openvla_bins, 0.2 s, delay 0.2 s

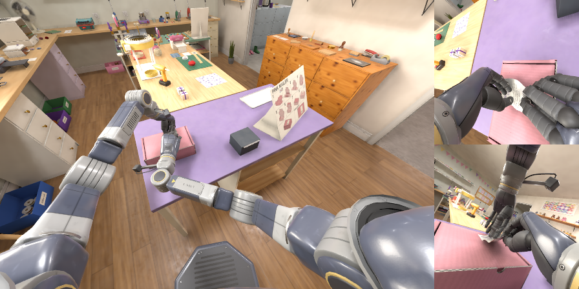R -224 -25 696, -12 -22 97, 8 -97 -21, 0, tips 13 48 122, 21 52 124, 3 51 124, -12 46 119, -27 52 109. L -247 -56 741, -10 80 60, -44 50 -74, 10, tips 15 -34 125, 21 -59 125, 4 -59 125, -12 -60 122, -28 -62 109. Base. Head -10 49. Camera 1428, 0 -65 -76

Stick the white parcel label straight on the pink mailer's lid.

128 128 128 128 128 128 0 129 130 126 128 126 126 129 127 127 129 127 128 128 128 128 128 129 128 128 128 128 29 128 128 128 128 127 128 128 128 128 128 128 128 128 128 128 128 128 128 128 128
